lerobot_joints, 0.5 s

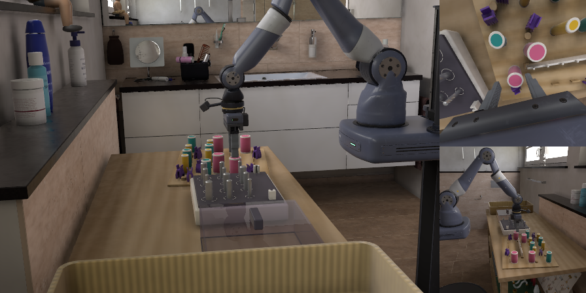R joints 2 49 91 0 40 -2, 511 -17 872, 0 0 -100, -1 -100 0, 54. Torso joints 555. Base. Camera 703 1532 1256, -9 -97 -23, -99 10 -3
{"j1.pos": 2.2, "j2.pos": 49.1, "j3.pos": 90.5, "j4.pos": -0.1, "j5.pos": 40.4, "j6.pos": -1.5, "grip.pos": 50, "t1.pos": 554.6, "forward.pos": 0.0, "left.pos": 0.0, "turn_left.pos": 0.0}

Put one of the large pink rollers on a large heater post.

{"j1.pos": 2.8, "j2.pos": 48.6, "j3.pos": 91.5, "j4.pos": -0.2, "j5.pos": 40.0, "j6.pos": -2.1, "grip.pos": 50, "t1.pos": 554.6, "forward.pos": -0.1, "left.pos": 0.1, "turn_left.pos": 0.0}
